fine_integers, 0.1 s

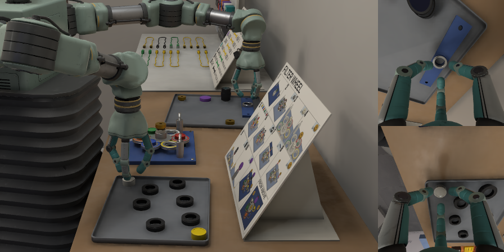R 395 -237 42, 0 0 -100, 92 -39 0, 37, tips 0 -26 146, 23 13 147, -23 13 147. L 622 422 58, 0 0 -100, 40 92 0, 37, tips 0 27 147, 23 -13 146, -22 -13 146. Base. Camera 753 -1381 573, -17 93 -33, 98 19 1
39493,-23729,4176,-26206,-17301,54,3675,0,-2630,14620,2253,1284,14702,-2337,1330,14682,62172,42211,5778,6402,30713,4,3659,0,2660,14678,2267,-1345,14633,-2239,-1308,14615,0,0,0

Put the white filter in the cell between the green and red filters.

39516,-23675,2961,-26189,-17320,23,3623,0,-2579,14642,2242,1279,14707,-2323,1329,14687,62153,42197,5801,6403,30715,9,3684,0,2677,14685,2225,-1350,14643,-2205,-1324,14607,20,-3,0
